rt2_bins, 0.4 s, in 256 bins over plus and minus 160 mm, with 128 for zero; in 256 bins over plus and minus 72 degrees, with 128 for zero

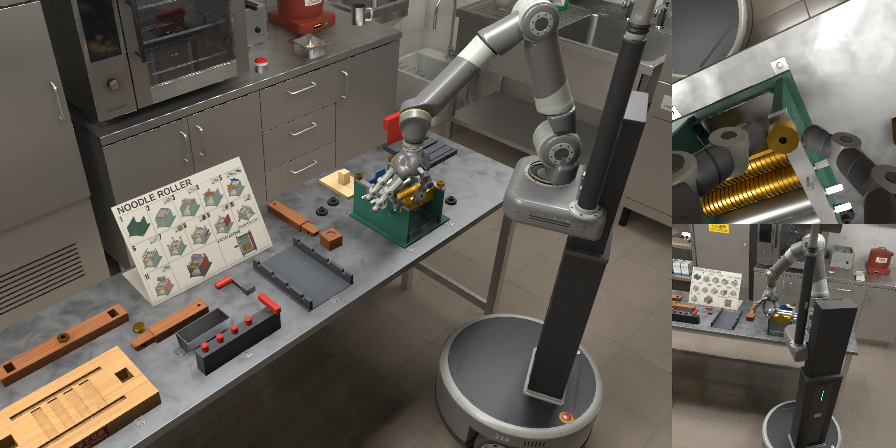R 437 198 1023, 0 1 -100, 76 65 0, 30, tips 0 -28 176, 30 119 162, 0 26 178, -30 120 161. Base. Camera 1 1775 2115, 32 -74 -59, -92 -40 1

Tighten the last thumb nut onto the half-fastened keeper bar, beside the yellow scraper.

0 128 128 128 128 128 206 204 128 128 128 128 129 127 128 128 128 128 130 127 128 128 128
